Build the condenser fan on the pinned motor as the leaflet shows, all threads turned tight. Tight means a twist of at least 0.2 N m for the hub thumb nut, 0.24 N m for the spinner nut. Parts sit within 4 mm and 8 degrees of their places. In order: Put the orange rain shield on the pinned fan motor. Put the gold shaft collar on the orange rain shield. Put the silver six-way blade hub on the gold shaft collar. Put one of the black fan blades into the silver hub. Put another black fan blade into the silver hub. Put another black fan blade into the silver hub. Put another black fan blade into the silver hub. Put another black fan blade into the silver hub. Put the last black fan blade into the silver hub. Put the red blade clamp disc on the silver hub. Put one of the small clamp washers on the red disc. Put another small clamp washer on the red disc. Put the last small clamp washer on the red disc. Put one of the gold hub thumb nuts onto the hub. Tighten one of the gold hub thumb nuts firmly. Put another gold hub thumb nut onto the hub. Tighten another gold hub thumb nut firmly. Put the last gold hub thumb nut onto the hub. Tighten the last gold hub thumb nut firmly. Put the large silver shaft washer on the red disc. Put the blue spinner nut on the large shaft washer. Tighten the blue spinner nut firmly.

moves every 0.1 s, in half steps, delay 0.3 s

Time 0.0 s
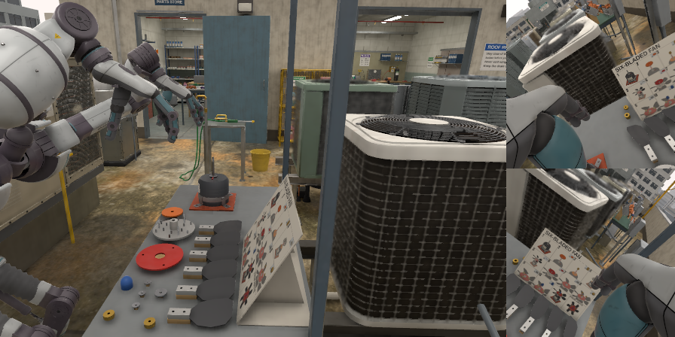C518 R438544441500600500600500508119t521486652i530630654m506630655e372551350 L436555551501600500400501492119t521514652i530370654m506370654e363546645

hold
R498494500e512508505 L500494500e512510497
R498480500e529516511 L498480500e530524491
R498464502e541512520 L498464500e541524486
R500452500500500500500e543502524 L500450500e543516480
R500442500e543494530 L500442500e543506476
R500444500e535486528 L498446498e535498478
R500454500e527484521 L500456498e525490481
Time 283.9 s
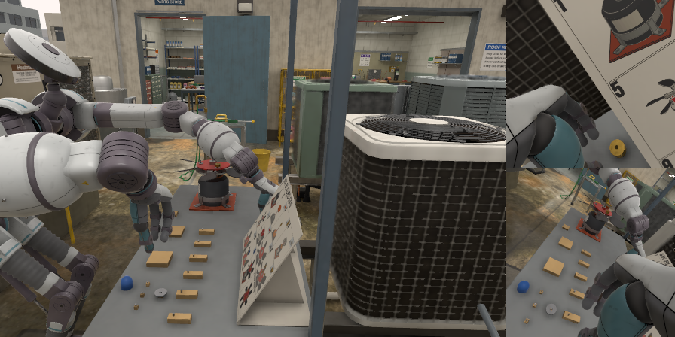C518 R448601418500600500520500598027t521534653i534582655m509582654e338560387 L526647536500600500400500503032t521468653i534416655m509416655e418563614

L500530500e498536498
L500516500
hold
hold
Lt500498500i500502500m500502500
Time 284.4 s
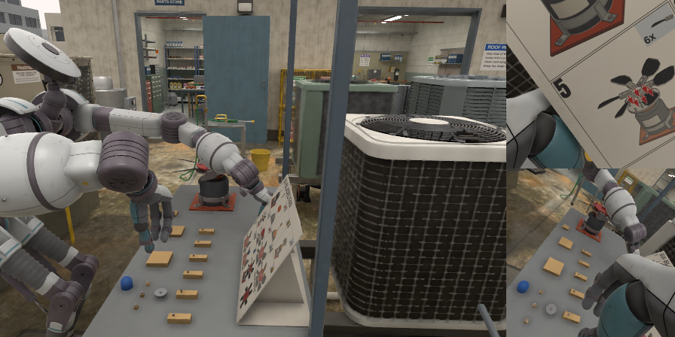C518 R448601418500600500520500598027t521534653i534582655m509582654e338559387 L526655529500600500400500502032t521468653i534416655m509416655e417573607

Lt500495500i500505500m500506500
Li500505500
Lt500496500i500505500m500506500
Lt500497500i500505500m500506500
Lt500500501i500505500m500503499
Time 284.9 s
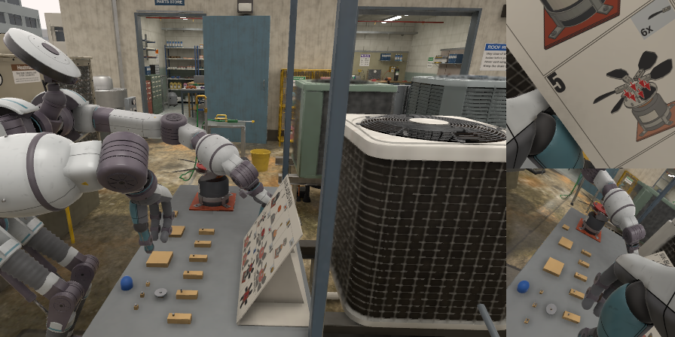C518 R448601417500600500520500598027t521534653i534582655m509582654e338560387 L526656529500600500400500503028t521466653i534418655m509418655e417574607

Lt500500499i500501500
Lt501491498i499503499m500504498
Lt502482495i499506498m499507497
Lt502478494i498509497m499510496
hold
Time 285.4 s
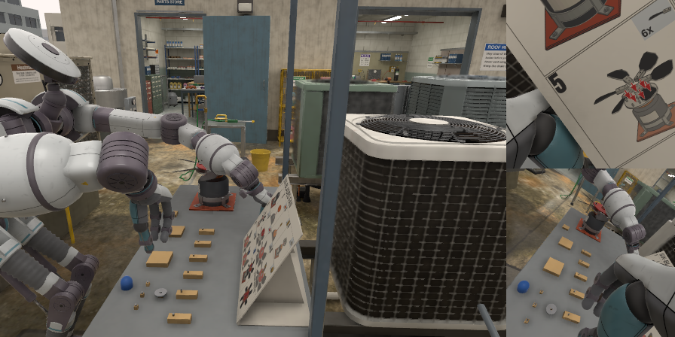C518 R448601417500600500520500598027t521534653i534582655m509582654e338560387 L526656529500600500400500503020t521465654i534424655m509424655e417574607

Li498511496m500510496
hold
hold
L500482500e499502508
L496460504e501498520
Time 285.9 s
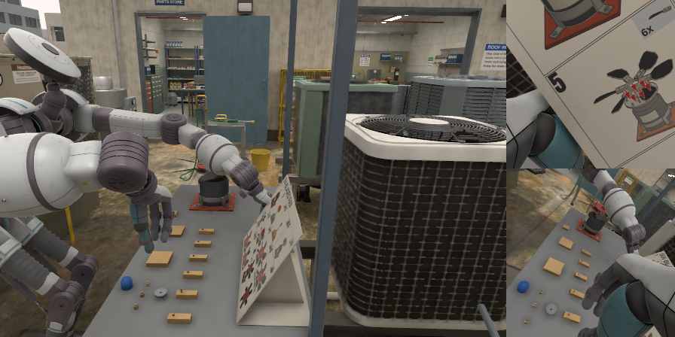C518 R448601418500600500520500598027t521534653i534582655m509582654e338560387 L526656529500600500400500503016t522461653i533424655m509426654e417574607

L480430521500496500500
L463408537500492500500
L446394556500486500500
L431398567500482502500e491424602
L424402575500476502500e485426599
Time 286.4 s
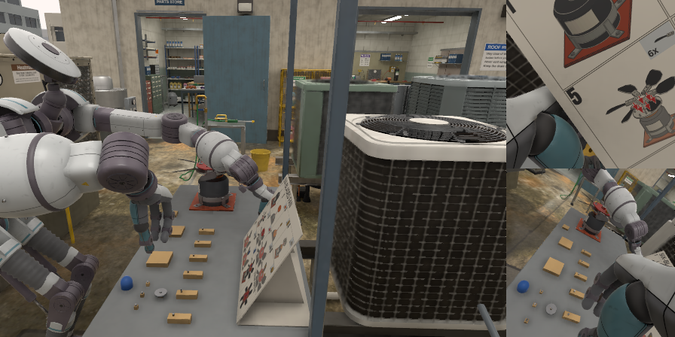C518 R448601417500600500520500598027t521534653i534582655m509582654e338559387 L524649530500600500400500502016t522462653i534424654m509426654e417573612

L420408578502474502500e479430593
L418412580502472502500e473434588
L416418582502472502500t500480494m499509497e470440584
L414420584502470502500e466444582
L412426586502470502500e462446577
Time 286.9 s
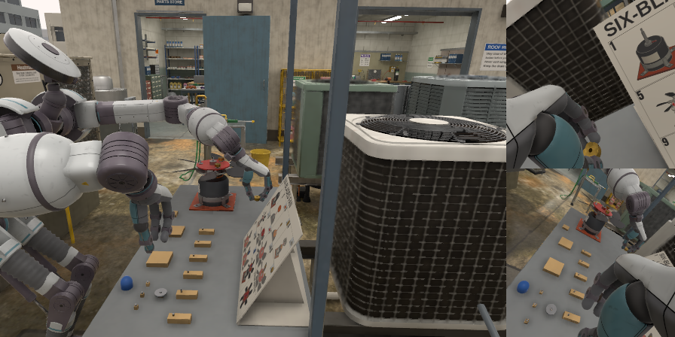C518 R448601418500600500520500598027t521534653i534582655m509582654e338560387 L508624547502600500401502485016t522462653i534424654m509426654e414555638

L411428588502470502500e458450577
L409430588502472504500e455446573
L405438591502472504500e449444572
L405438591502470502500e445444570
L403450595502470502500e443462572
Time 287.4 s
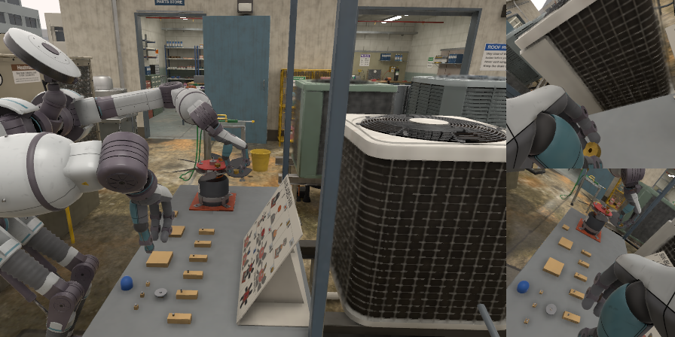C518 R448601418500600500520500598027t521534653i534582655m509582654e338560387 L486603568503600500408503461016t522462653i534424654m509426655e404541659

L403460595502472504500e440474574
L403480597502476504500e436488578
L405502593502480502500e436502576
L425540573502486502500e451518561
L452566547502492502500e473530540
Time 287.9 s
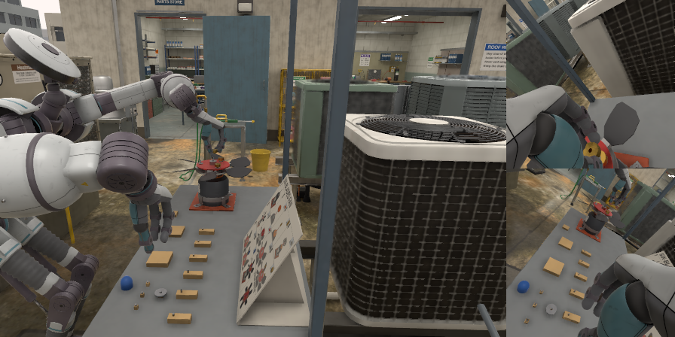C518 R447601417500600500520500598027t521534653i534582655m509582654e338560387 L461590591503600501421503439016t522462653i534424654m509426655e390531679

L476570522502496504500e493532520
L493554508e504526504
L500528500e504510500
hold
hold
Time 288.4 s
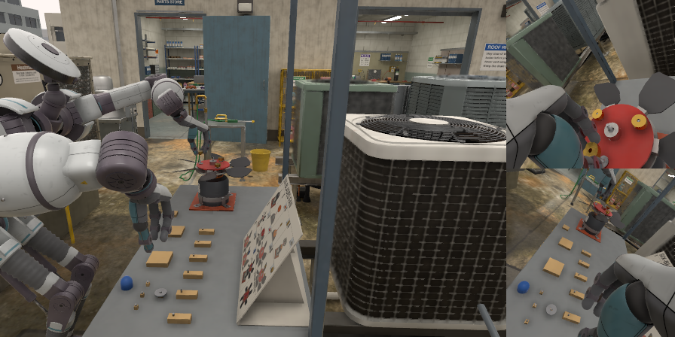C518 R447601418500600500520500598027t521534653i534582655m509582654e338560387 L445599606503600501427503431016t522462653i534424654m509426655e379535692

hold
L502500504
L503502508
L501504508
L500506504
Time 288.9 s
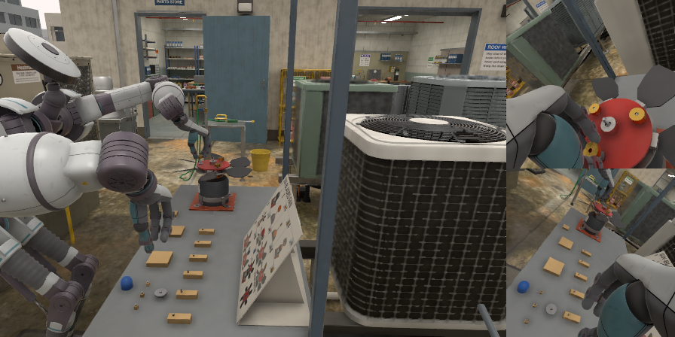C518 R447601418500600500520500598027t521534653i534582655m509582654e338560387 L445603606502600502428503431016t522462653i534424654m509426655e380537692

L500506502
L500506500
L500508500
L500508500t499480493
L500508500
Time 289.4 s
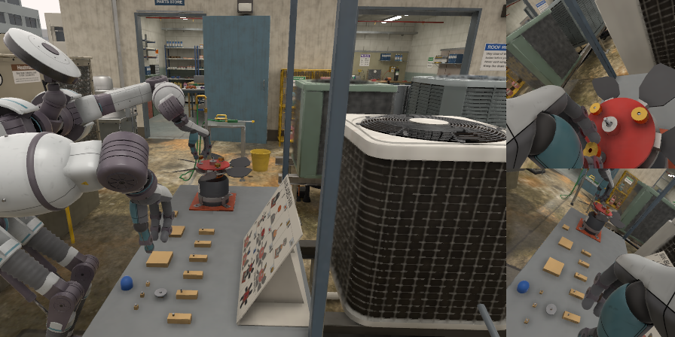C518 R447601418500600500520500598027t521534653i534582655m509582654e338560387 L445604608502600502428503431016t522462653i534424654m509426655e379538693

L498506500
hold
L500502500
hold
hold
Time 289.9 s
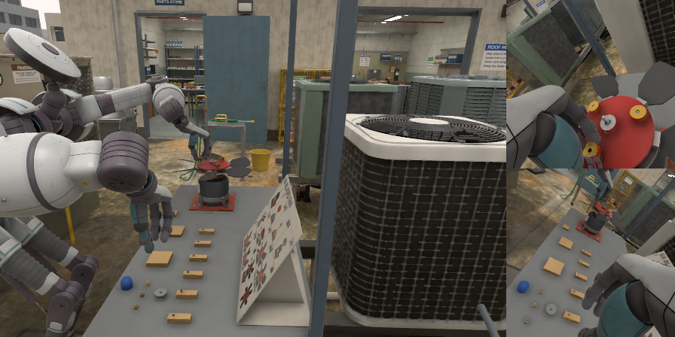C518 R448601418500600500520500598027t521534653i534582655m509582654e338560387 L445605608502600502428503431016t520461653i534424654m509425655e379539693

L500502500500516500500
L500504500500534500500
L498506502500550500500e455508545
L498506502498562500500
L500504502498568500500
L500504502498570500500e434520553
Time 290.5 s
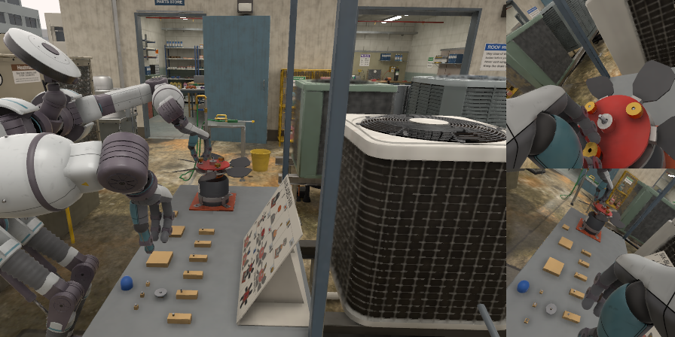C518 R448601417500600500520500598027t521534653i534582655m509582654e338560387 L445606608502600502420503439016t520461653i534424654m509425655e377540696

L500502502498570498500t502480494
R500500500 L500500502498570500500
L500500502498568500500e447516534
L500500500496566500500e456506525
L500500500496566502500e462498521
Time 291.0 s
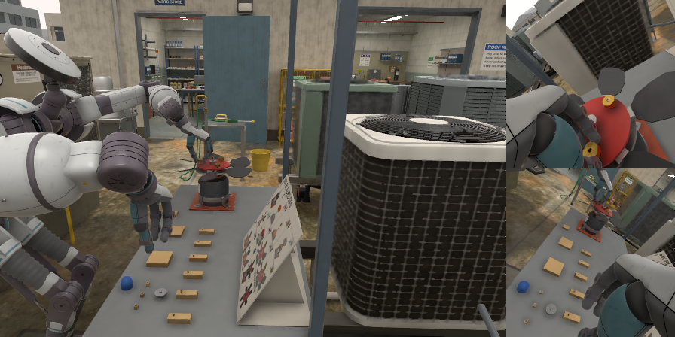C518 R448601418500600500520500598027t521534653i534582655m509582654e338560387 L445607608502600501400503492016t520461653i534424654m509425655e363543707

L502500500498570502500
L502500500498570502500
L502500500498570500500e500510500
L502500498498570502500
L502500498500572502500
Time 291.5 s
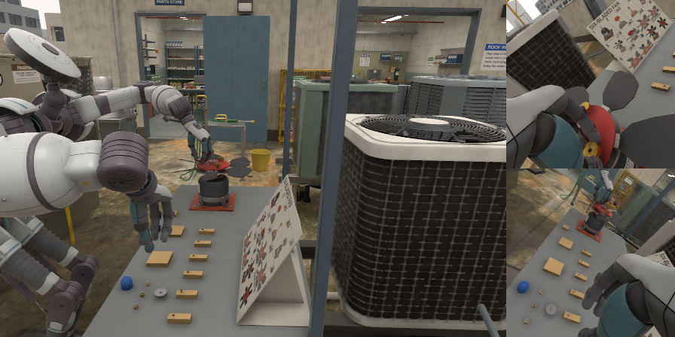C518 R447601418500600500520500598027t521534653i534582655m509582654e338560387 L445607608502600500413502550016t521461653i534424654m509426655e353545713

L502500498500574502500
L500500498500578502500e546522475
L500500498500584502500
L500500496502590502500
L500502496502594502500e578516446
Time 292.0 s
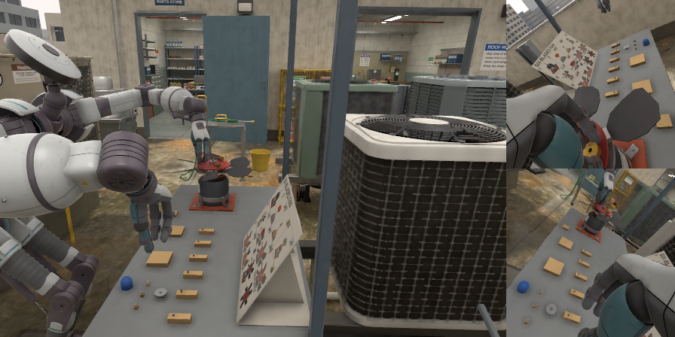C518 R447601418500600500520500598027t521534653i534582655m509582654e338560387 L445607608501600499459501591016t522461653i534424654m509426655e356550712

L500500496502598500500
L500500496502602500500e585504428
L500502496504606500500e586498420
L500500496504608502500e582486416
L500500496504600500500e570484423
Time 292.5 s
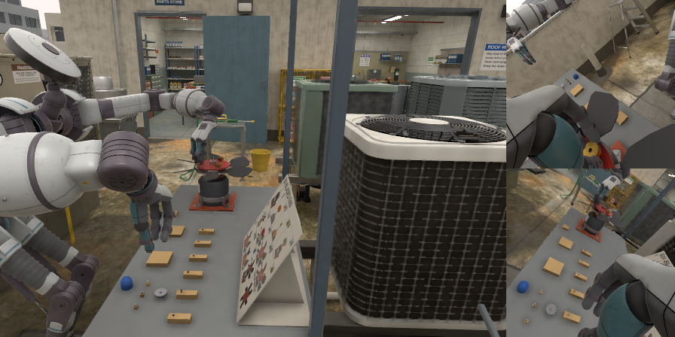C518 R448601418500600500520500598027t521534653i534582655m509582654e338559387 L445607607501600498535501594016t522461653i534424654m509426655e373555702

L500500496504584500500
L500500496506554500500
L500500500506524500500t499480494
hold
Lt498484495i499509497m500507497
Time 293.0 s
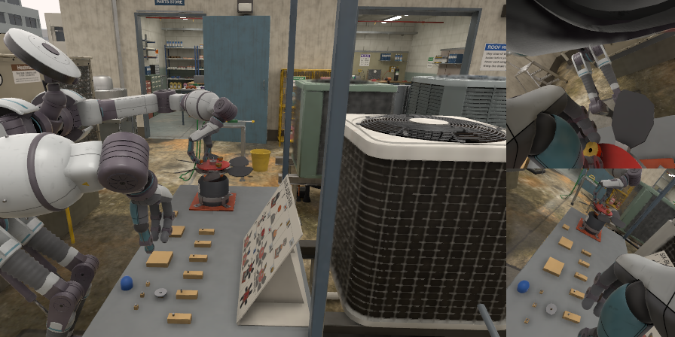C518 R448601417500600500520500598027t521534653i534582655m509582654e338560387 L445607606501600497594500534016t522461653i534424654m509426655e390553685

Lt499486496i499507498m500506498
L500500500500502500500t500494498i499503499m500503499
L500498500500504500500t501500500i499500500m500501500e502492496
L500498500500484500500i500499500m500499500e491490509
L500498500500452500500t500501500
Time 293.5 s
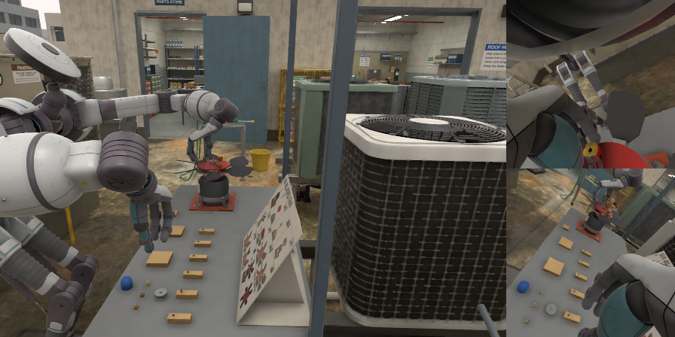C518 R447601418500600500520500598027t521534653i534582655m509582654e338560387 L445607606500600500597500524016t521461653i534424654m509426655e392553682

L500500502500418500500i500499500e454502555
L500500506500398498500t500501500i500498500m500498500
L498498506500390498500t500503499i500496499m500496499e422498583
Re502508500 L498500504498390500500i500497500m500496499
L498498500496394500500t500501500
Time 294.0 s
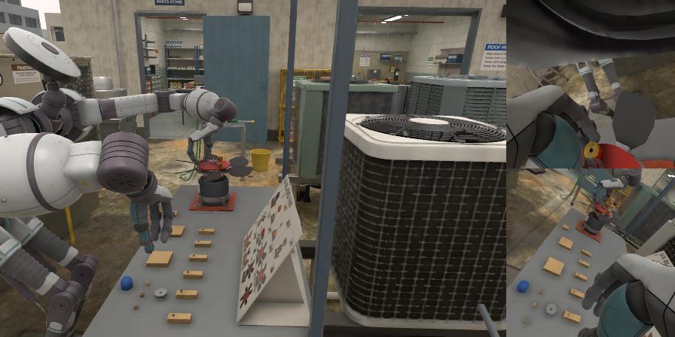C518 R448601417500600500520500598027t521534653i534582655m509582654e338559387 L446607606500600500587500550021t522465653i534422655m509424655e388553687

L502492500496400498500m500499500
L498504502498406498500m500498500e424490555
L498500502498410498500
L498498500498416498500e439472536
L498500500498420498500i500499500
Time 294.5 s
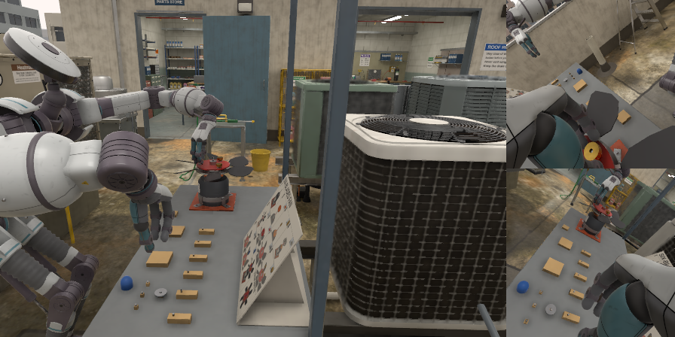C518 R447601418500600500520500598027t521534653i534582655m509582654e338559387 L445607607500600501512499599027t521467653i534418655m509419654e369551704

L500498498498424498500e461462517
L500498498498428498500
L498498500500430498500
L500498500500428498500e496488500
L500498500500426496500
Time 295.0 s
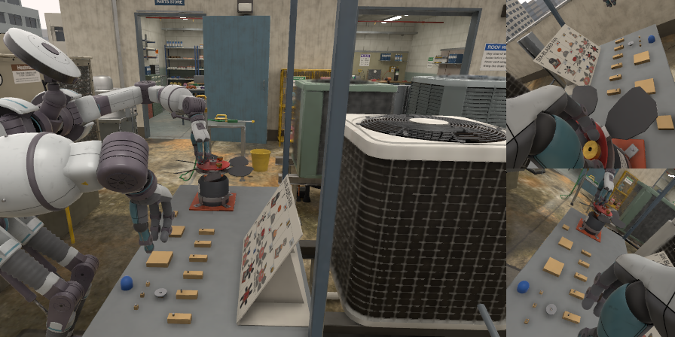C518 R447601418500600500520500598027t521534653i534582655m509582654e338560387 L445607607499600501443499582028t521466653i534418655m509418654e356544712

L500500498500424498500
L500500498502418498500
L500500498502412498500e555474458
L502500498502402498500
L502498498502396500500e583464430
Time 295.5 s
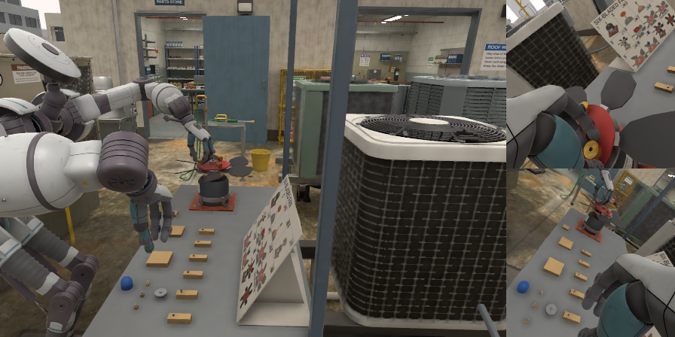C518 R447601418500600500520500598027t521534653i534582655m509582654e338560387 L445607607500600500408500539028t521466653i534418655m509418654e356539711

L502500498502390500500e595468413
L502500498504386500500i500502500m500501500e597470401
L500500498504382500500t500496500i500505500m500505500e592464392
L500500498506384502500i500505500e576440389
L502498498506398502500t500496500i500506500m500505500e556430398
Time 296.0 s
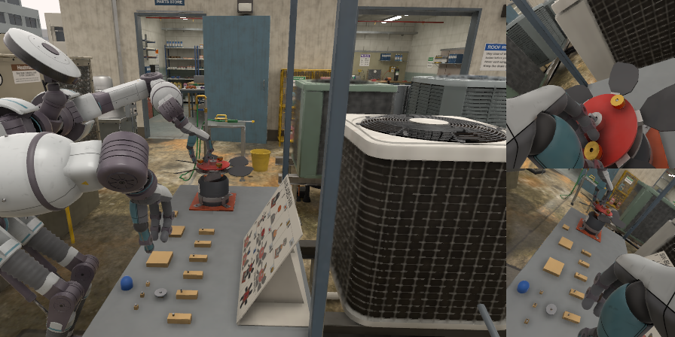C518 R447601418500600500520500598027t521534653i534582655m509582654e338560387 L445607607499600498409499459028t521466653i534418655m509418654e373533697

L502496498504416500500t500502500i500506500m500505500e536434412
L500498500504446500500i500503500m500505500e518454445
L500498502t501496499i499501499m500502499
Lt501490498i499502498m500502498
Lt501486497i499504498m500502498
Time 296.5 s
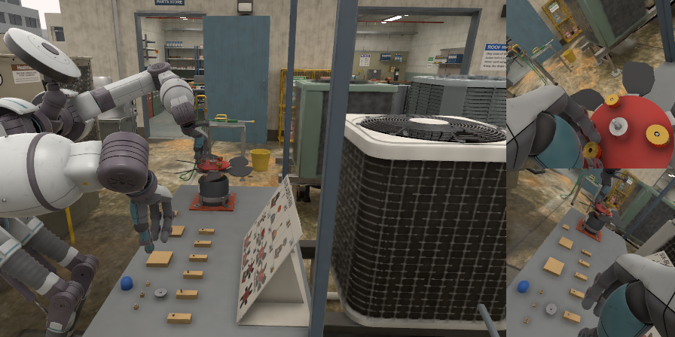C518 R448601417500600500520500598027t521534653i534582655m509582654e338560387 L445607606500600499487499401020t521464653i534424655m509423655e389520674

Lt501488497m500503498
Li499506499
Lm500504499
L500498500500512500500
L500500500498540500500i499506498
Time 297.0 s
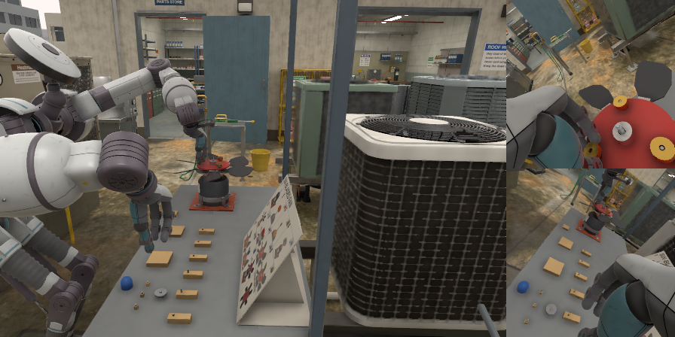C518 R448601418500600500520500598027t521534653i534582655m509582654e338560387 L445607606500600500497500400017t521462653i534425654m509425654e390518671

L498500502498574500500e463492545
L498500502498602500500
L500498502498618500500e425504591
L500500502498622500500
L500498502498618498500e408530604
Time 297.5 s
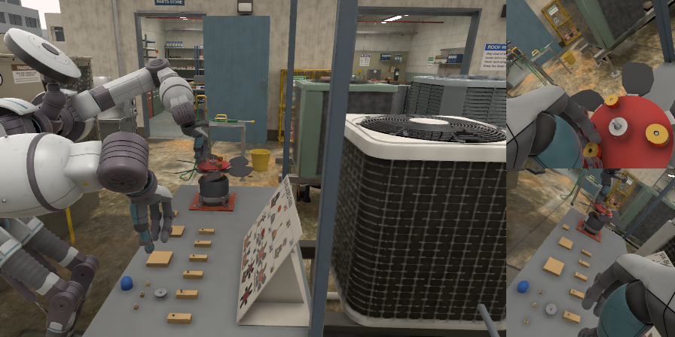C518 R448601417500600500520500598027t521534653i534582655m509582654e338560387 L445607606499600500471500404017t521462653i534425654m509425654e386517675

L498500502498610498500
L500498502496604500500e416542582
L500500500496594500500
L500498500496582500500e444526546
L500500500496576500500
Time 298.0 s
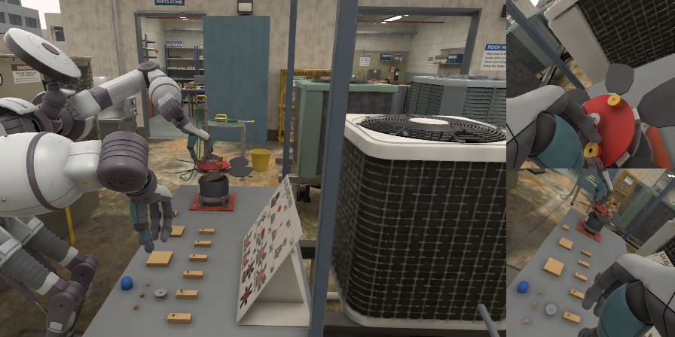C518 R448601418500600500520500598027t521534653i534582655m509582654e338560387 L445607607499600502404500474017t521462653i534425654m509425654e367522698

L500500500496572502500
L500500500496568502500
L502498500498566502500e497546516
L502498498498566502500e507572517
L500500500498566502500e517592511
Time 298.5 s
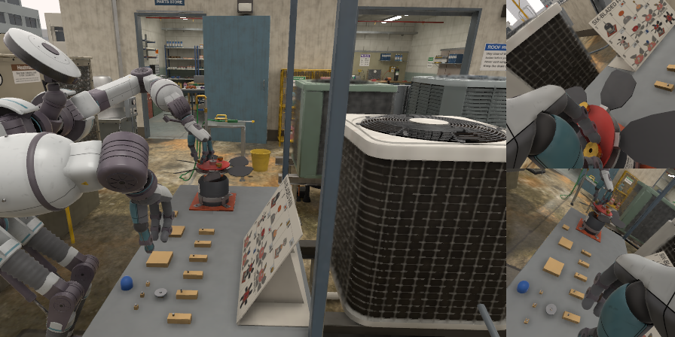C518 R448601418500600500520500598027t521534653i534582655m509582654e338560387 L445607607500600502408500540017t521462653i534425654m509425654e354529709

L500500500498568502500
L500500500498574500500
L500498498500580500500
L500500498500590502500e561528464
L500500498500598502500
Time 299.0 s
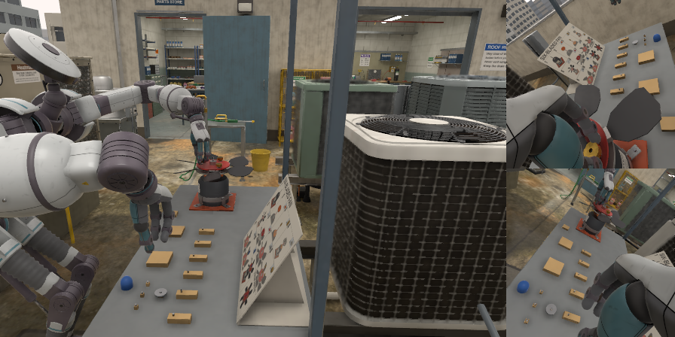C518 R448601418500600500520500598027t521534653i534582655m509582654e338560387 L445607607500600501451500587017t521462653i534425654m509425654e356545712

L500500498500606502500e585518438
L500500498502610500500
L500498496504616500500e592502417
L500500496504620500500t500492499i499505499m500503499e589484410
Re500498500 L500500498504610502500t500497499i500502499m500501499e574476417
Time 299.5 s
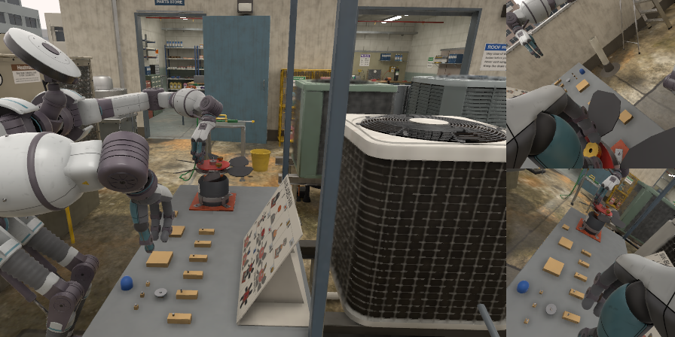C518 R448601418500600500520500598027t521534653i534582655m509582654e338560387 L445607607501600499528501596017t521462653i534425654m509425654e371553703

L500498498506586502500t500500499i500499500m500499500
L500498498506526500500t500500499
L498502502504464500500t499500500i500499500m500499500e482498521
L500500506504414498500t499500500i500499500m500498500e450492557
Re500500500 L500500506502390500500t500502500i500497500m500497500
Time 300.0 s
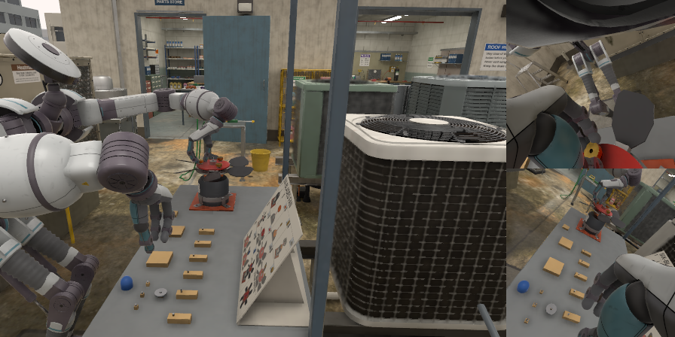C518 R448601417500600500520500598027t521534653i534582655m509582654e338559387 L445607606500600498594500534019t521464653i534424655m509425654e390552684

Re502502500 L500500504500382500500t501503500i500497500m500496500e416494582
L498504504500384500500t500502500i500497500
L500496502500390498500t500499500i500499500e411480572
L498500502498396498500
L498498500498404498500t500499500i500499500m500499500e424470549
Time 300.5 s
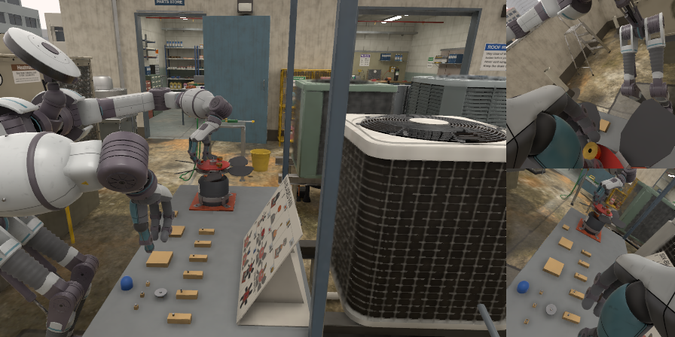C518 R447601418500600500520500598027t521534653i534582655m509582654e338560387 L445608607500600501553500585025t521466653i534421655m509420654e378552696

L498502500498412498500t500501501
L500500500498420498500m500499500
L500498500498426496500i499499500e459462517
L498500500500430498500
L498498498500430498500
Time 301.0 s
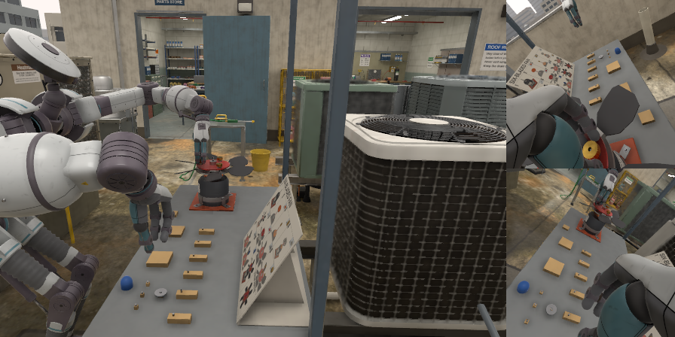C518 R447601418500600500520500598027t521534653i534582655m509582654e338560387 L445607607499600501469499595026t521465653i534419655m509418654e360545709

L500500498500430498500e494484500
L500500500502430498500
L500500500502428498500
L500500500502424498500
L500500498502420498500e540476471
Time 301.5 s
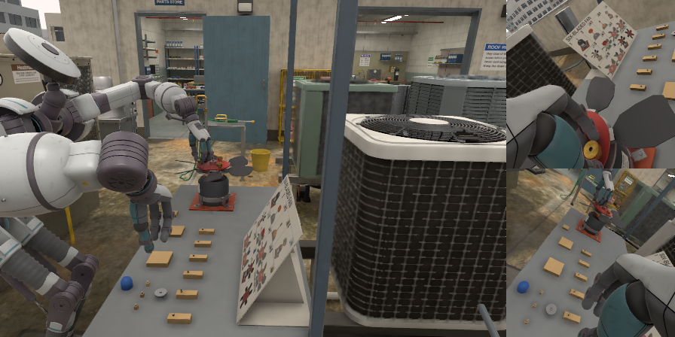C518 R447601418500600500520500598027t521534653i534582655m509582654e338560387 L445607607499600500419499559028t521466653i533418655m509418654e354538711

L502500498502412498500
L502500498502404498500e573462437
L502502498504394498500
L502500498504386498500t500498500i500501500e597466405
L502500498504380500500t500495500i500504500m500504500e598474397
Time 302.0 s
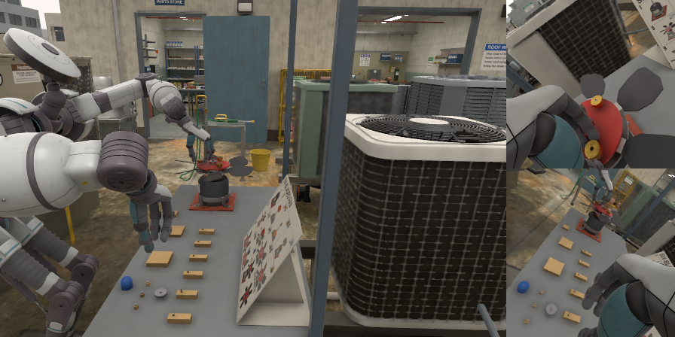C518 R447601418500600500520500598027t521534653i534582655m509582654e338560387 L445607607499600499400499495028t521466653i533418655m509418654e362534706

L502498498504376500500t500494500i500505500m500505500e588464390
L502498498506384500500t500499500i500505500m500505500e572454393
L502496498506400500500i500506500m500505500e549440403
L502498500506432500500i500501499m500505500e529454434
L502498502504468500500i500500499m500505500
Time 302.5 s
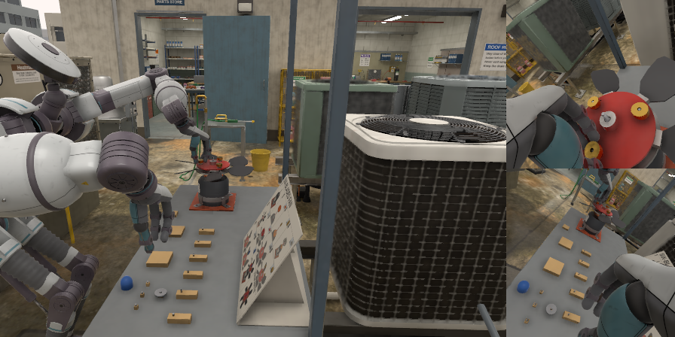C518 R448601418500600500520500598027t521534653i534582655m509582654e338560387 L445608606499600497449497414022t520464654i533421655m509421654e383527685

Lt501495499i500503499m500501499
Lt502490498i500506499m500502498
hold
Lt501492498i499504499
L500498500500506500500t502490498i499505499
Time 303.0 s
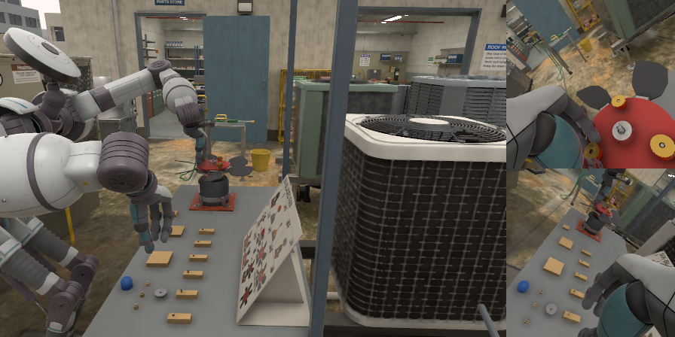C518 R448601418500600500520500598027t521534653i534582655m509582654e338559387 L445608606500600499497499400019t520465654i534424654m509426655e390519671

L500500502500534500500m499503499
L500500502500568500500e467492542
L500500502500598500500e447492564
L502498502498616500500t501490497i499506498e427502589
L502498504498622498500t500489497i498507498m500503499e414516602
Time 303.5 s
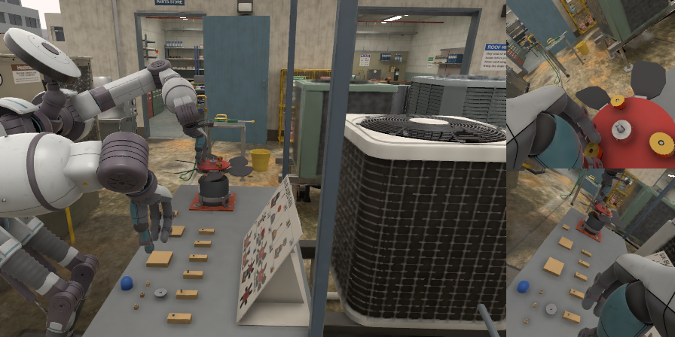C518 R448601417500600500520500598027t521534653i534582655m509582654e338559387 L445608606499600500488500401017t521463654i534424655m509426654e389519673

L502500502498620498500t500488497m500504499
L502500502496612498500e409540598
L502500500496606500500i499507498
L502498500496596500500m501503499e425536569
L502500500496586500500
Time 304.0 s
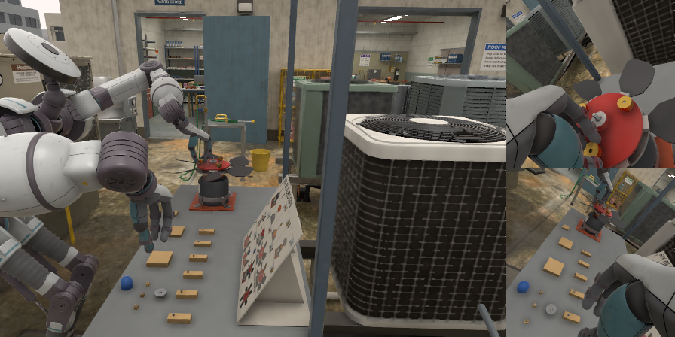C518 R447601418500600500520500598027t521534653i534582655m509582654e338559387 L445607607499600501417500444016t522462653i534425655m508426654e372521693

L502498500496580500500e455524537
L502500498496574500500
L502500498496570500500
L502500498498566500500
L502498498498566502500e505556512
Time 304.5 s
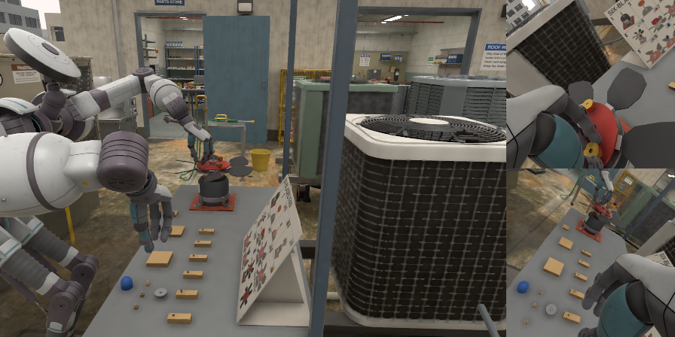C518 R447601418500600500520500598027t521534653i534582655m509582654e338560387 L445607606500600502405499532016t522462653i534425655m509427654e356529707

L502498498498566502500e515580511
L502500500498570502500
L502500500498574502500t499488496
L500500498498580502500e546536477
L500500498498588502500
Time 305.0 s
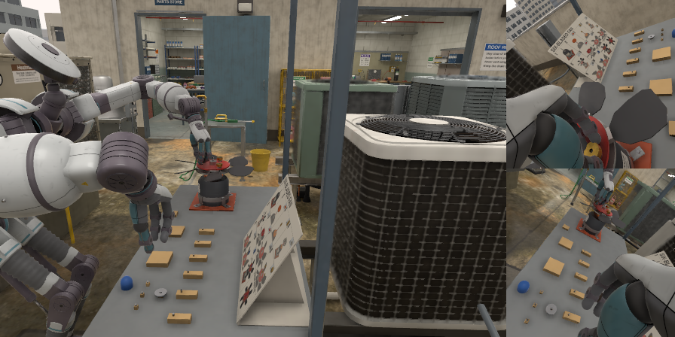C518 R447601417500600500520500598027t521534653i534582655m509582654e338560387 L446607606501600501440499580016t522462654i534425655m509427654e356540711

L500500496500596502500e571522455
L500500496500604504500
L498498496502610502500e592512426
L498500498502616502500e590504418
Re500496500 L498498498502620502500t498490498m500502499e587486412
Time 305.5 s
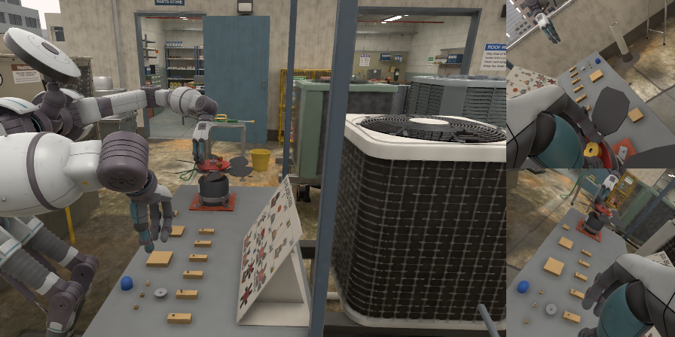C518 R448601418500600500520500598027t521534653i534582655m509582654e338559387 L446608606502600500508500600016t522462653i534425655m509427654e367550705

L498498498502610502500t499496499i499503499m500501499e574480417
L496502498504592502500t501500500i500499500m500500499
L498498498504534502500t501500500m500499500
L498502498504470502500t500500499i500499500e489498513
L500498502502418500500t499500500i500499500m500498501
